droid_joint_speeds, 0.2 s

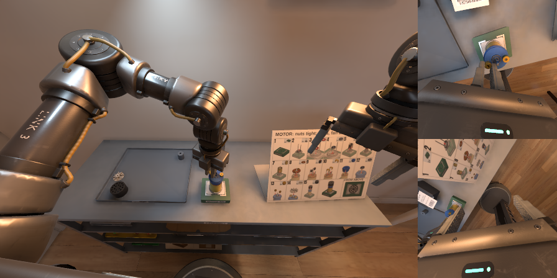R joints 150 41 -113 133 -74 45 -142, 359 -267 340, 0 0 -100, -64 -77 0, 110. L joints 112 5 -104 114 -70 15 -6, 425 35 152, 0 0 -100, -42 -91 0, 13. Torso joints 686. Base. Camera 133 9 588, 73 8 -67, 11 -99 0

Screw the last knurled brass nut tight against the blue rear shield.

[-0.01, -0.01, 0.00, -0.01, 0.00, 0.00, 0.00, 0.00, -0.04, 0.00, -0.02, -0.01, 0.01, -0.04, -0.01, 1.00, 0.000, 0.000, 0.000, 0.00]
